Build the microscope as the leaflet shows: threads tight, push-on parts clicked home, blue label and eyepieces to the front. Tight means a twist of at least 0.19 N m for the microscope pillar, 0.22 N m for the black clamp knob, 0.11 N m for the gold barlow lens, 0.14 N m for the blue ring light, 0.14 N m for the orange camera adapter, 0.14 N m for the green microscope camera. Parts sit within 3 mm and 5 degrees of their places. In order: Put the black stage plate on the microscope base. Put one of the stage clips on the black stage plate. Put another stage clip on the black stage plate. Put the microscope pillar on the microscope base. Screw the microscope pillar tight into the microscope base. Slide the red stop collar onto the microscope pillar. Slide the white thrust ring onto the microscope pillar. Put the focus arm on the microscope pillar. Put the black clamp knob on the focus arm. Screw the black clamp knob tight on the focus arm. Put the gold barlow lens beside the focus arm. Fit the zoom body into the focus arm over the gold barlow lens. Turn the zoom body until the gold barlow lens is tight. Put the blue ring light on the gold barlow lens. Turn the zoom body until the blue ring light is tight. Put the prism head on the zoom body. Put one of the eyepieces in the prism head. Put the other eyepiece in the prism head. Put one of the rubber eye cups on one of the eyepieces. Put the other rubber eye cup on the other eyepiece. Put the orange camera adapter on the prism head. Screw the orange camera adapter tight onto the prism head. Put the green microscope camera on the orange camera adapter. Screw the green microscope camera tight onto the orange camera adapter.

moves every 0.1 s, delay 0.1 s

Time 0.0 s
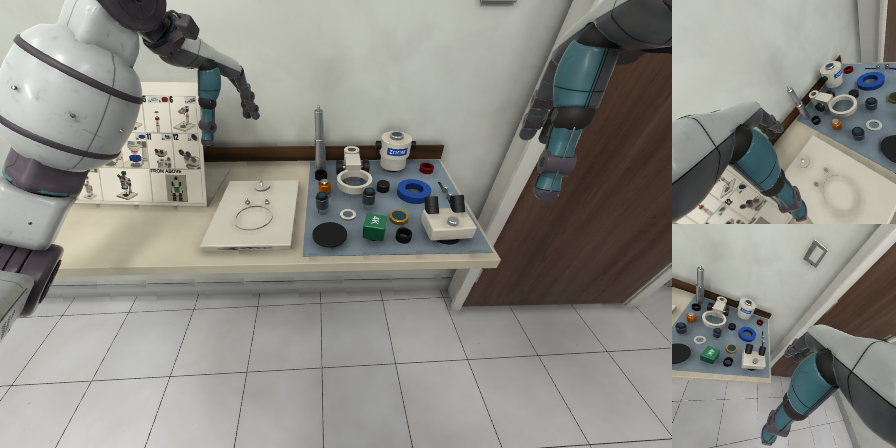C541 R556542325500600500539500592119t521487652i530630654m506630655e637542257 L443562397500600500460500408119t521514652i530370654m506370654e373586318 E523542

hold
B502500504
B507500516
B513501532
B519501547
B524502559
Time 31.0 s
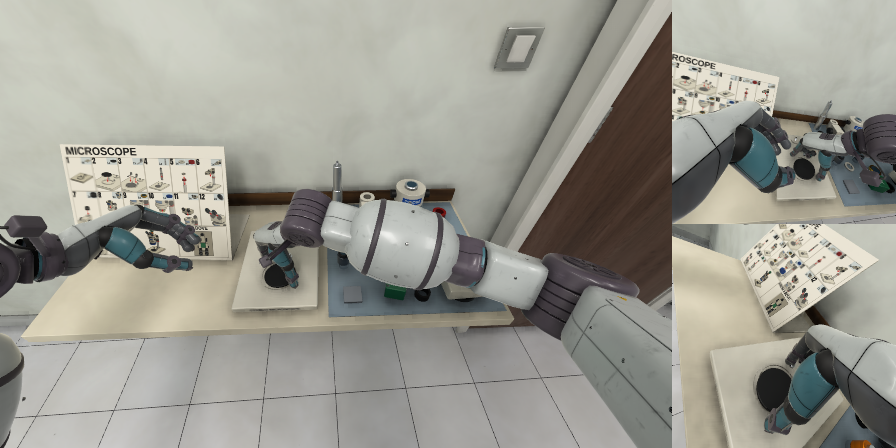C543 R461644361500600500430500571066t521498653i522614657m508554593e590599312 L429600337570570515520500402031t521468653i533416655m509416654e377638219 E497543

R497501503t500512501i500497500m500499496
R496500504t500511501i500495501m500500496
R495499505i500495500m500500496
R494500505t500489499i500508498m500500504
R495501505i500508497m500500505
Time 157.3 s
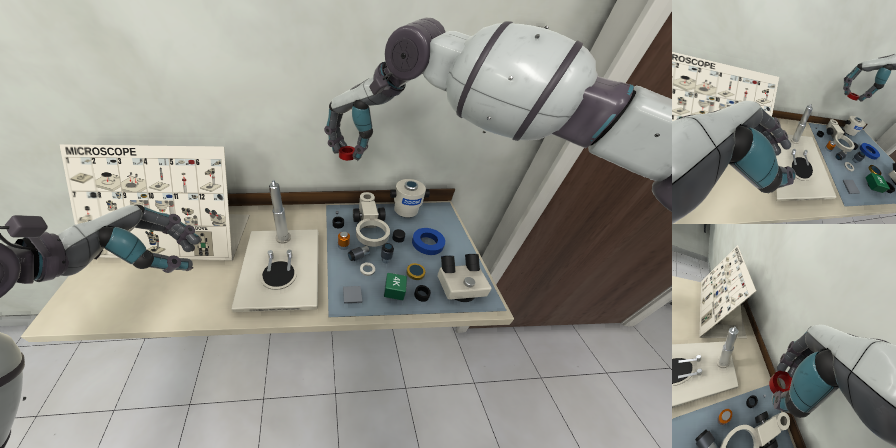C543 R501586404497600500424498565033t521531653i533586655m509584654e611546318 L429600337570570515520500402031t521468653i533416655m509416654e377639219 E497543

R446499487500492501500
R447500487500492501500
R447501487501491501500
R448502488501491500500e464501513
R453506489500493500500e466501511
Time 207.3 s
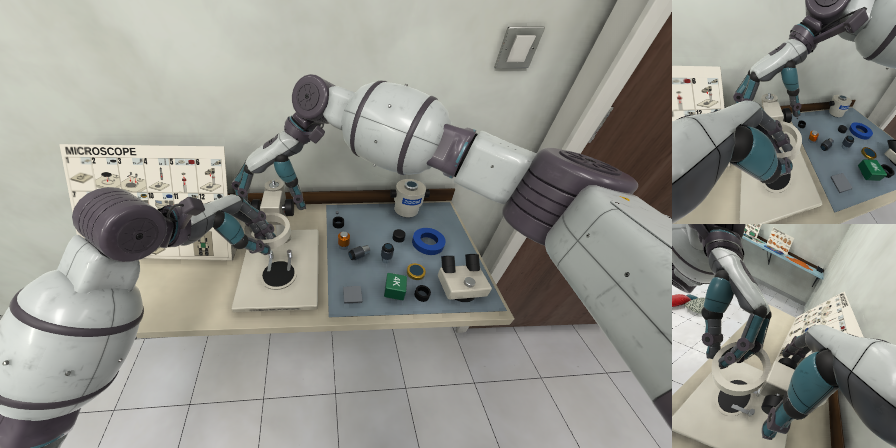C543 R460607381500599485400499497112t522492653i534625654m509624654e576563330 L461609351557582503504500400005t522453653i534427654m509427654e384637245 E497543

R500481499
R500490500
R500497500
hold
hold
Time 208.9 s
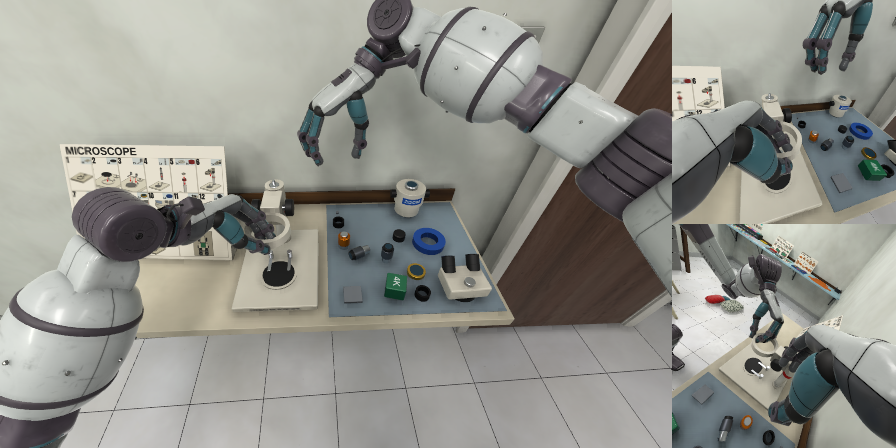C543 R500580390501600492404499473062t521516653i534598654m509599655e595550326 L461609351557582503504501400005t522453653i534427654m509427654e384637245 E497543

R548518510501491500500t500502500e516506492
R544528509501491500500m500499500e514510492
R539536508501492500500t501509499i499495500m500496499e511514493
R533542507502492500500t500502500i500499500m500499500e508516494
R528546505502492500500t500504500i500498500m500497500e505517496
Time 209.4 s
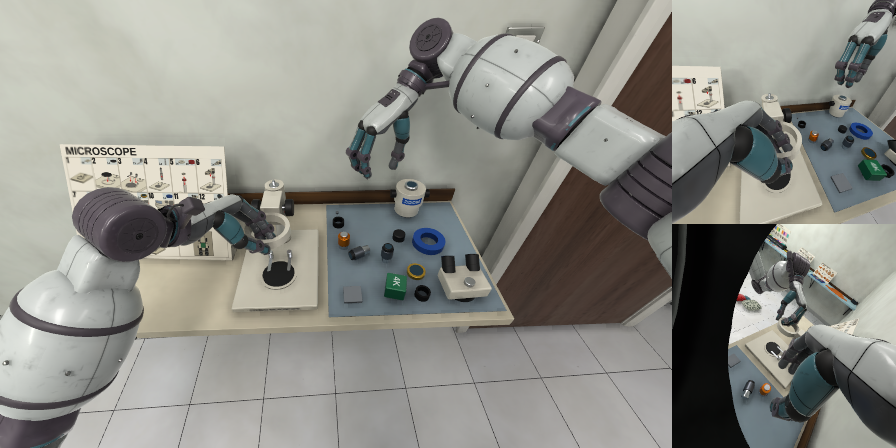C543 R524594395500600495409498458050t522523653i533593654m509594654e604554322 L460609351557582503504501400005t522453653i534427654m509427654e384637245 E497543

R525547504502492500500t500497500i500502500m500501500
R523548504502492499500t500498500
R523548505502492499500
R523548505502492500500e499515496
R522547504502493500500e498514498
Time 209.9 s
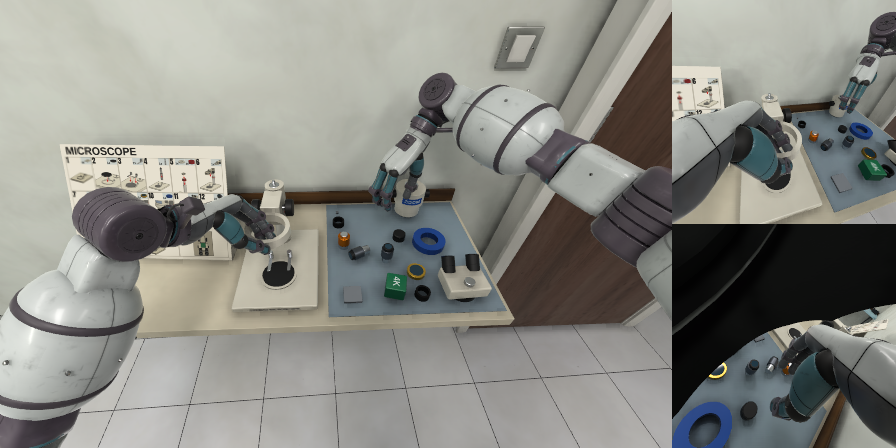C543 R537619397500600498417499445053t522521653i533595654m509595654e605565319 L461609351557582503504500400005t522453653i534427654m509427654e384637245 E497543

R516543503501495500500e496515497
R509538501501497500500e495514499
R504523501
R501509500
hold
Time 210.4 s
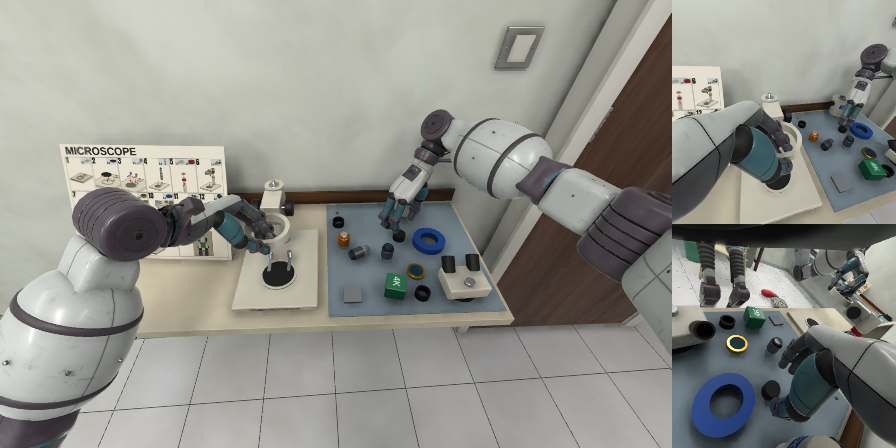C543 R543638399499600500421499439053t521521653i533595654m509595654e603572318 L461609351557582503504500400005t522453653i534427654m509427654e384637245 E497543

hold
hold
R500510499
R501519499
R501524499
R500520500
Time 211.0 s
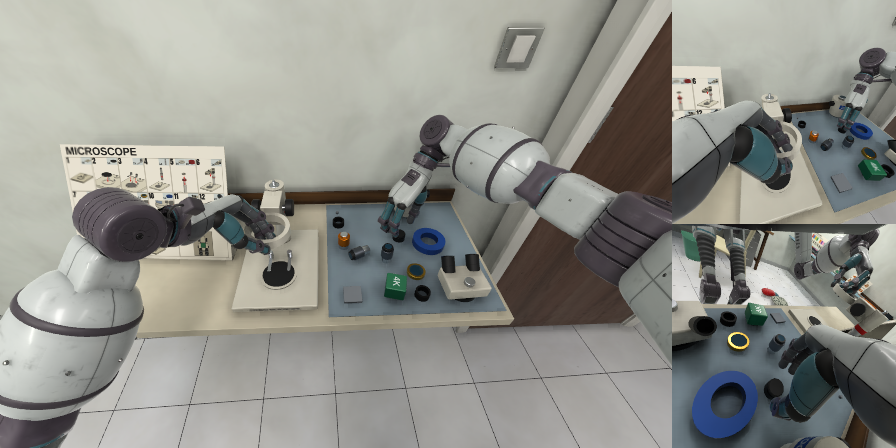C543 R543642398500600500421500439053t521521653i533595654m509595654e603574318 L461609351557582503504501400005t522453653i534427654m509427654e384637245 E497543

R500514500
R500508500
R500504500
hold
hold
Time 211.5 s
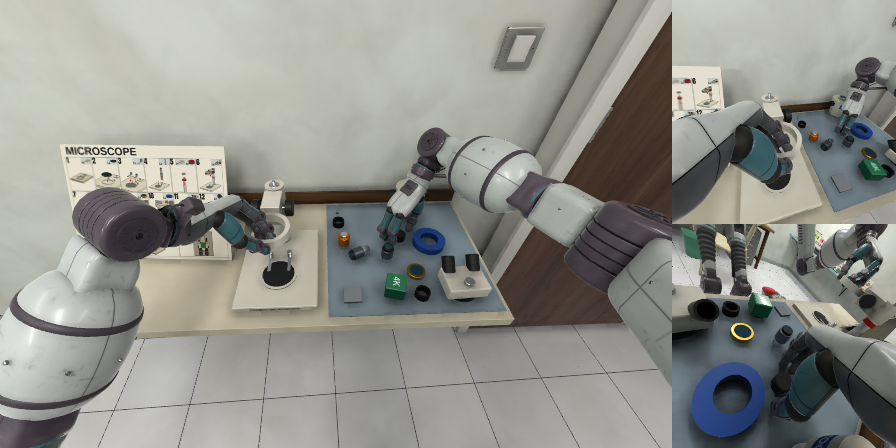C543 R543649398500600500421500439053t521521653i533595654m509595654e601577318 L461609351557582503504500400005t522453653i534427654m509427654e384637245 E497543

R500500499
hold
R500500500
Rt500502500i500499500m500499500
Rt500505500i500495500m500496500
hold
Rt500504500i500495500m500496500
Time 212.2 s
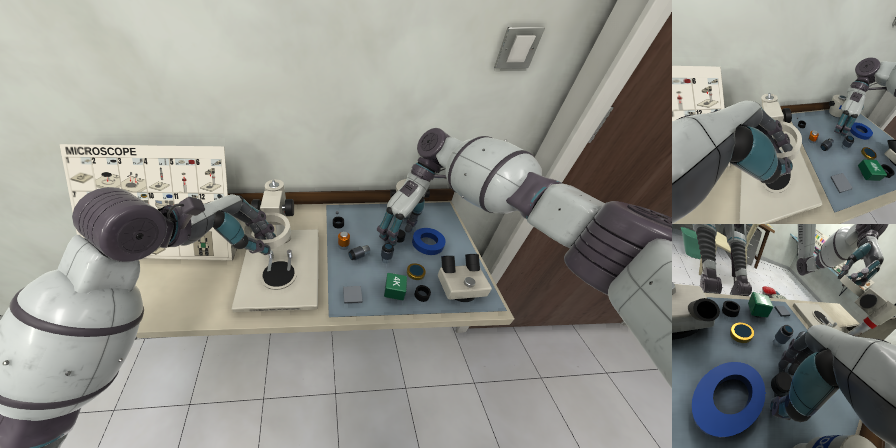C543 R543649398500600500421500439050t522523653i533593654m509594654e601577317 L461609351557582503504500400005t522453653i534427654m509427654e384637245 E497543

Rt500503500i500495500m500496500
Rt500503500i500495500m500496500
Rt500503500i500495500m500496500
Rt500503500i500495500m500496500
Rt500504500i500495500m500496500
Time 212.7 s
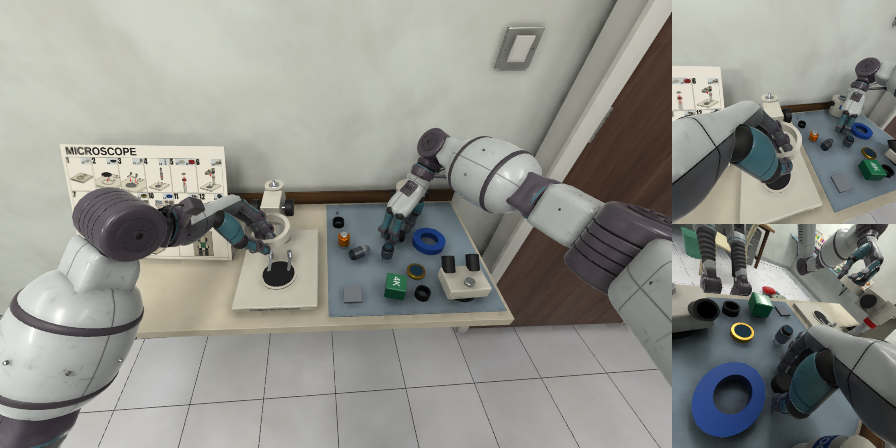C543 R543649398500600500421500439037t522528653i533585654m509587654e601577317 L461609351557582503504500400005t522453653i534427654m509427654e384637245 E497543

Ri500495500m500496500
Rt499504500i500495500m500496500
Rt500499500i500501500m500496500
Rt500499500m500496501
Rt500505499i500496499m500499500
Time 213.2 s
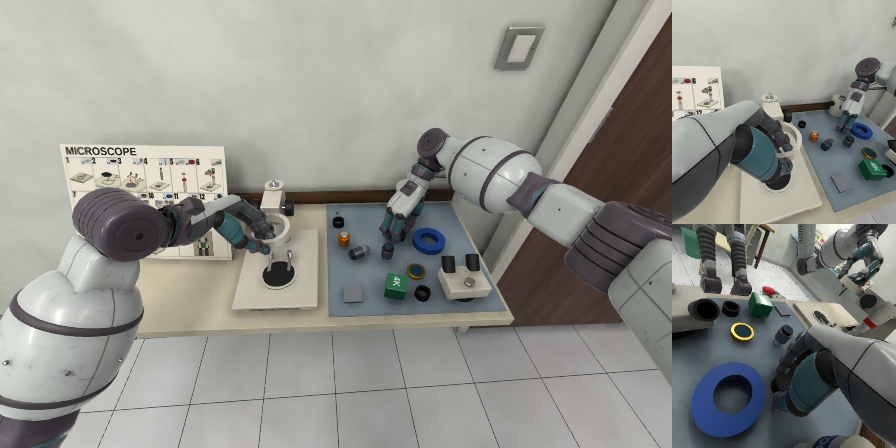C543 R543649398500600500421500439030t521530653i534581655m509581654e601577317 L461609351557582503504501400005t522453653i534427654m509427654e384637245 E497543

R500498500t501513497i499492498m500498498
R500495500t501512498i499493499
R500491500t501512497m500496498
R500486500t501512497i499493498
R500482500t501513498i499492498m500495499e505489501
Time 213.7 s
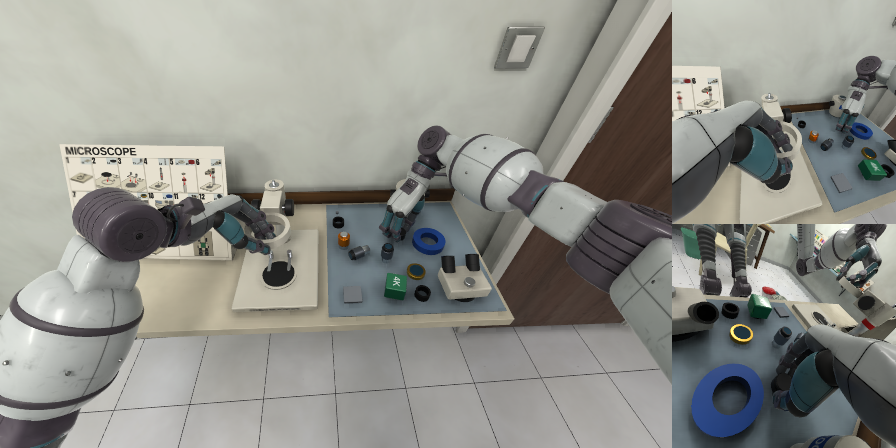C543 R543647398500600500421500439028t521532653i534580655m509581654e601577317 L461609351557582503504500400005t522453653i534427654m509427654e384637245 E497543

R500481499i499491498
R500482499m500494498
R500488500t502514497 Lt500485495i498508498
hold
R500499500t502515496
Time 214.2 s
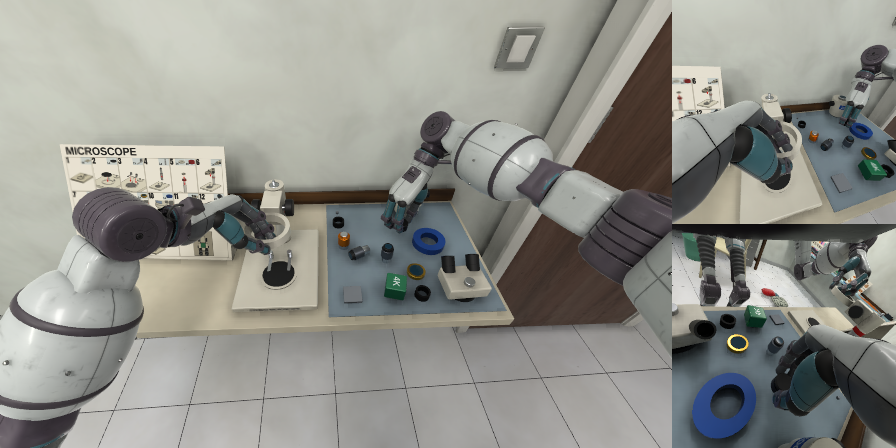C543 R543638398500600500421500439027t521532653i534579655m509580654e604572318 L461609351557582503504501400005t521453653i534427654m509427654e384637245 E497543

Ri498491497
hold
Rt502515496m500494498
R497498500t502516496
R480488499500502500500i499490497
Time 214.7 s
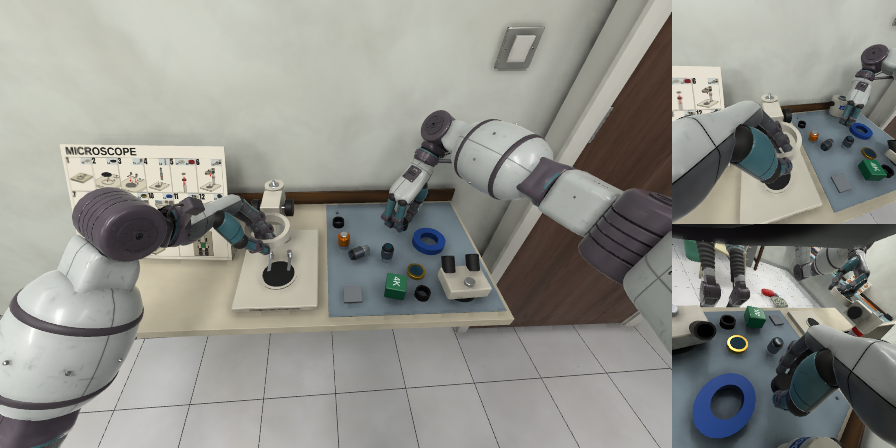C543 R543638398500600500421500439027t521533653i534579655m509580654e604572318 L461609351557582503505501400005t521453653i533427654m509427654e384637245 E497543

R461477498500503500500m500493498
R451471498500504500500t502517496e487490509
R451471498500504500500e485489510
R453471498500504500500e484490510
R452472497499504501500e482491509
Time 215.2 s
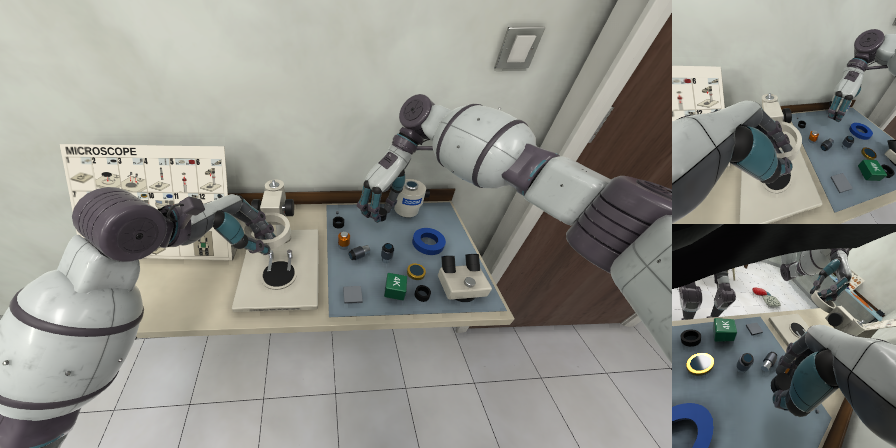C543 R525627397500600500417500444026t521533653i534579655m509580654e599569321 L461609351558582503505501400005t521453653i533427654m509427654e384637245 E497543

R453471498500505501500
R452471498500505501500
R452471498500504501500
R452472498500504501500e475487511
R452472497500504501500e475485510
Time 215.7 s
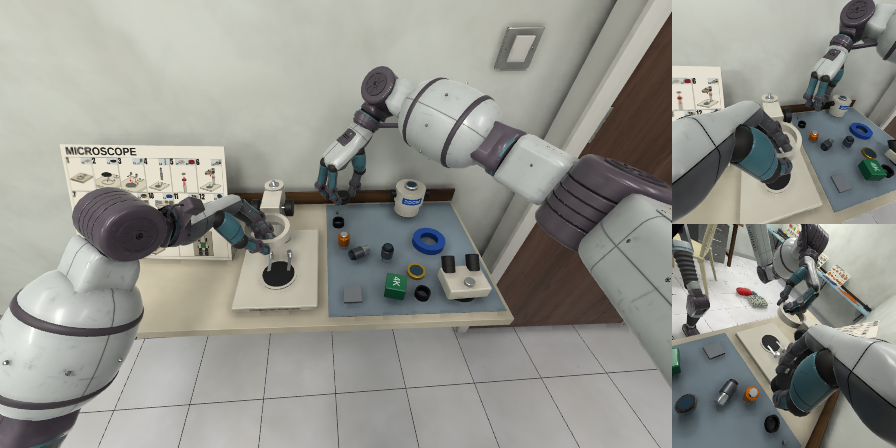C543 R498611396499600499413499451026t521533653i534579655m509580654e587564327 L461609351557582503505500400005t521453653i533427654m509427654e384637245 E497543

R452471497500504501500e473486509
R452472498500504501500e470487509
R453472498500505501500e470485509
R452473497500505500500e469485507
R455476498500504500500e469485505
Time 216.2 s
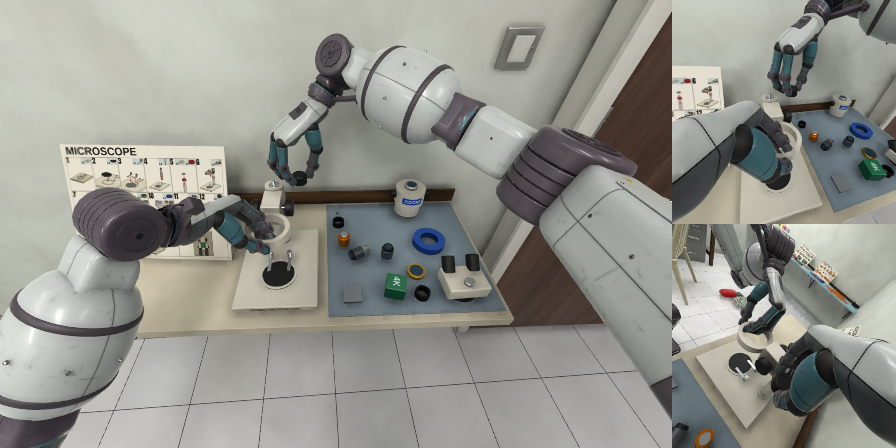C543 R472596395499600499409498458026t521533653i534579655m509580654e571556332 L461609351557582503505500400005t521453653i533427654m509427654e384637245 E497543

R470494498500502501500t503517496m499493497
R488511500501501501500
R499515500
hold
R501500500
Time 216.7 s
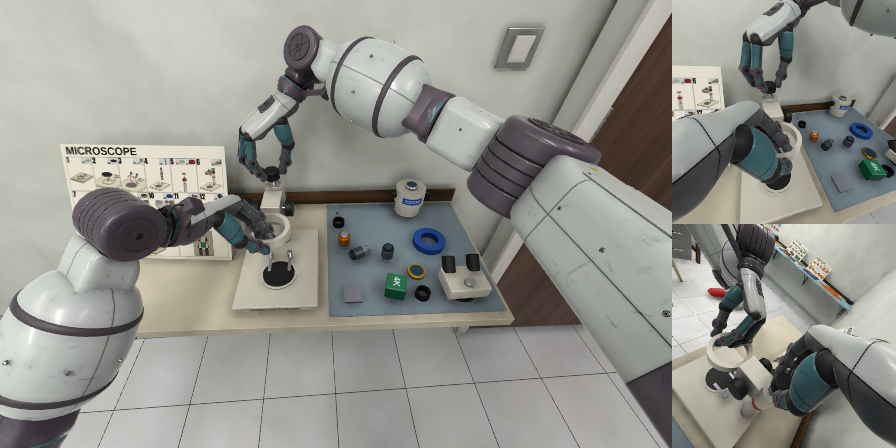C543 R459594394499600499408498462026t522533653i534579655m508580654e562554333 L461609351558582503504500400005t521453653i533427654m509427654e384637245 E497543

hold
hold
hold
R500502500499500501500
R500503500498500502500
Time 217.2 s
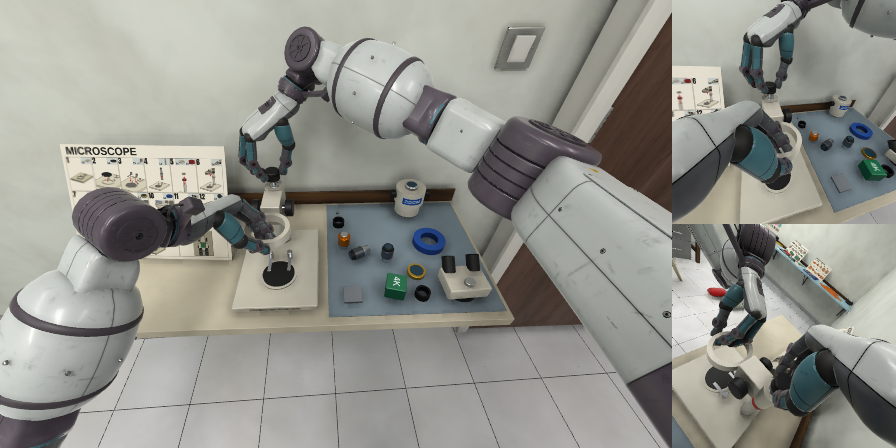C543 R459594394498600499408498462026t522533653i534579655m508580654e562554333 L461609351558582503505500400005t521453653i533427654m509427654e384637245 E497543

R500504500
R500504500
R500504500499500500500
R500503500
hold
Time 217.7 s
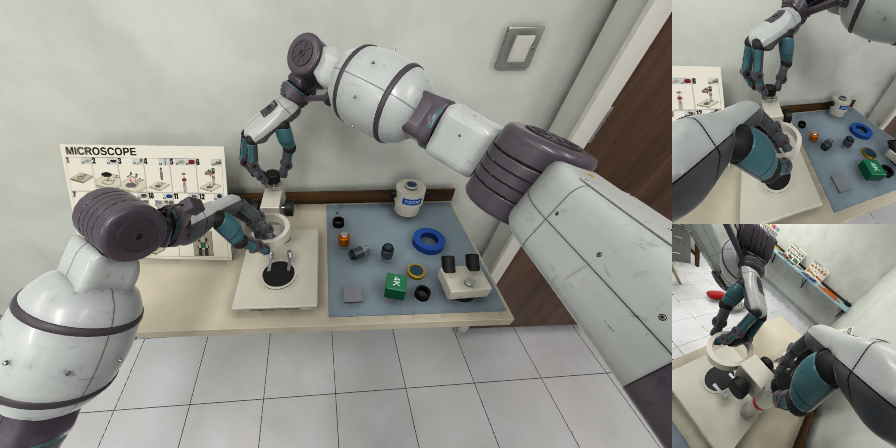C543 R459596394496600497408495462026t522533653i534579655m508580654e561556333 L460609351557582503505501400005t521453653i533427655m509427654e384637245 E497543

hold
hold
R500502500
R500503500
R500504500
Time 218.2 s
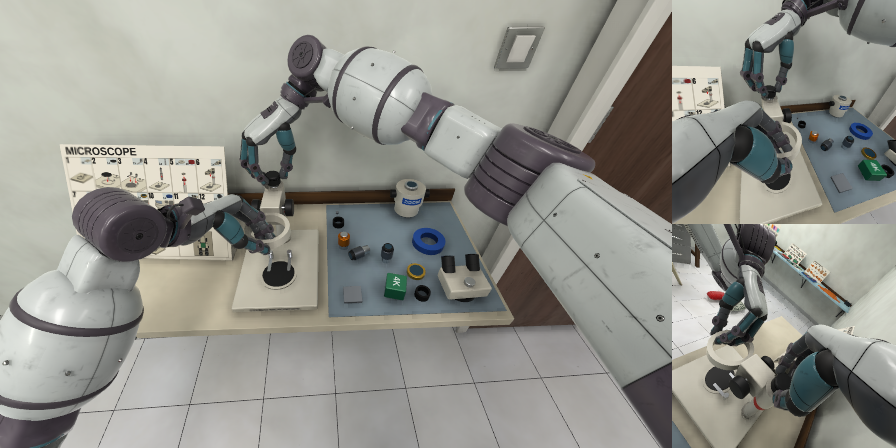C543 R459597394496600496408495462026t522533653i534579655m508580654e561557333 L461609351557582503505501400005t521453653i533427654m509427654e384637245 E497543

R500503500
R499502500
hold
R500502500
hold
R500502500500501500500
R500502500500506500500
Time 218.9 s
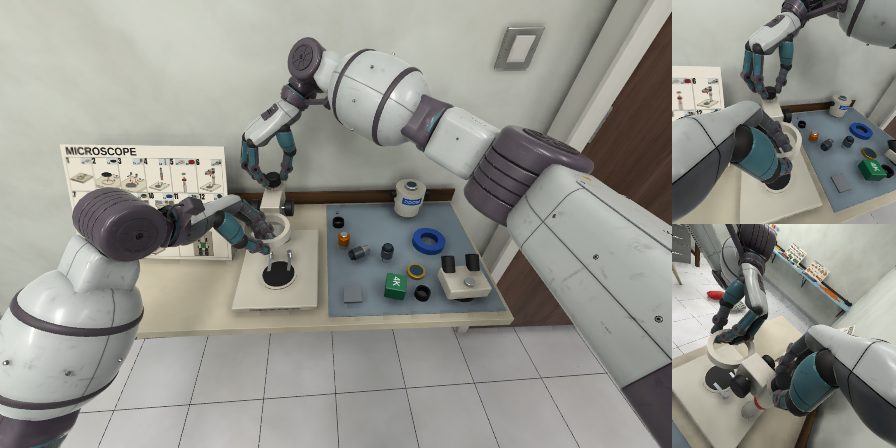C543 R459598394497600497408496462026t522533653i534579655m508580654e561557333 L460609351557582503505501400005t521453653i533427655m509427654e384637245 E497543

R500502500500513500500i498490497m500495498
R500502500500525500500e533501495
R500502501500536501500e544492494
R500502501501539501500
R501502501501537501500
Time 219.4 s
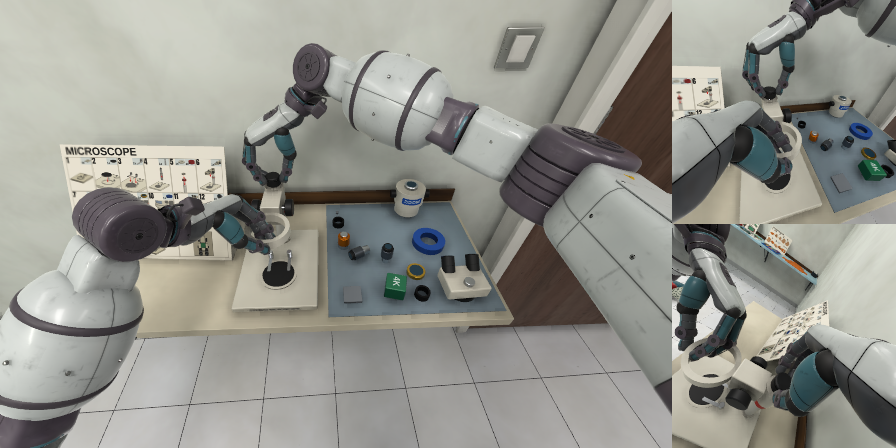C543 R459598395497600498400497503026t522533653i534579655m508579653e573556332 L460609351558582503505501400005t521453653i533427655m509427654e384637245 E497543

R500502501501535501500
R500502501501534501500t501516496e517496496
R500502501501534501500
R500502501501535501500
R500502501501537501500
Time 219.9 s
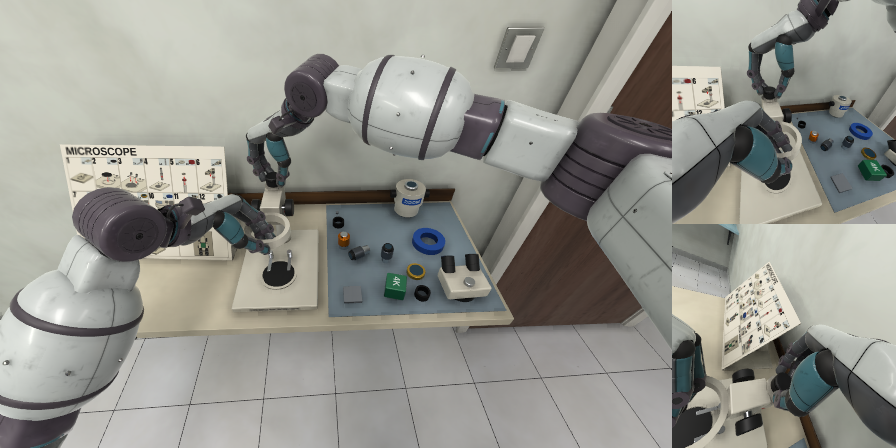C543 R459598394496600501422496563026t522533653i534579655m508579653e585551329 L460609351558582503505501400005t521453653i533427655m509427654e384637245 E497543

R500502501501539500500
R500502502501541499500
R500502502501545499500
R500502501501549499500
R500502501501550499500m501496499e449498509
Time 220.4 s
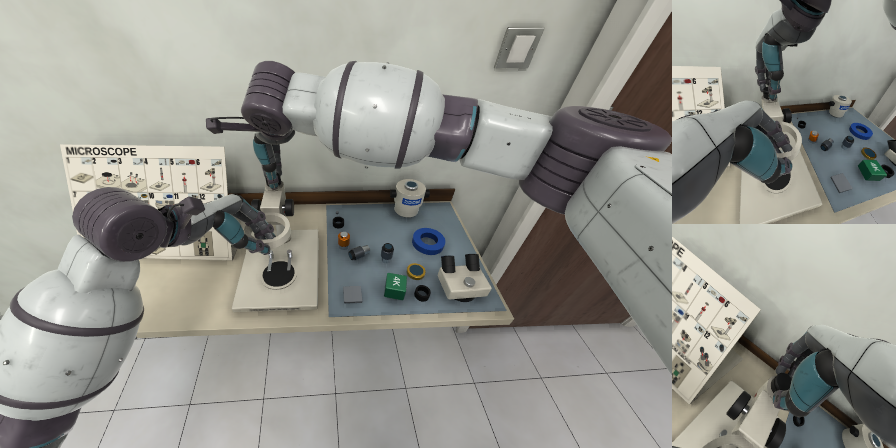C543 R459598394497600503488497599026t522532653i534579654m508579653e577550332 L460609351557582503505501400005t521453653i533427655m509427654e384637245 E497543

R500502501501550498500
R500502501501550498500e442493505
R500501501501542497500e449478503
R500501501501524497500e470476501
hold
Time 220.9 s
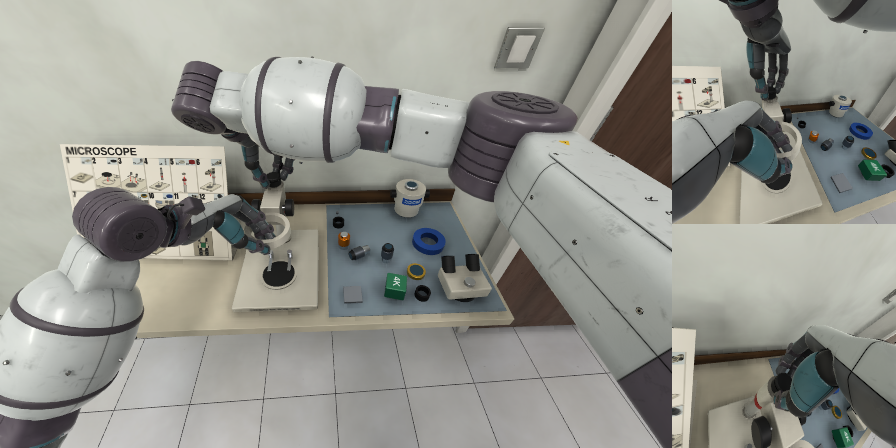C543 R459598394501600505565496576026t520532653i534578654m509580654e552546335 L461609351557582503505501400005t521453653i533427655m509427654e384637245 E497543

hold
R501501501500499499500t504514497i498492498m500496499
R501501501500496500500t501506499i499497499m500498499e503495501
R501501501500491500500t499500500i500501500m500501500
R501501501499484500500t500499500
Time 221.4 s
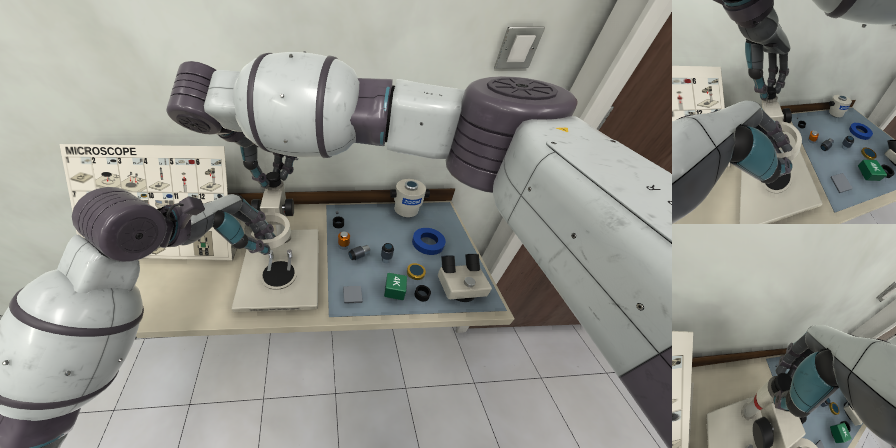C543 R459598394501600505564495577027t520532653i534579654m509580654e549542335 L461609351558582503505501400005t521453653i533427655m509427654e384637245 E497543

R501501502499469500500i500501500m500501500
R501501502499455500500t500500499i500501500m500501500e549495497
R502500501499449500500t499499500i500502500m500502500
R503499501499448501500t499499500i500503500m500503500e553500492
R502500501499451501500t499499500i500502500
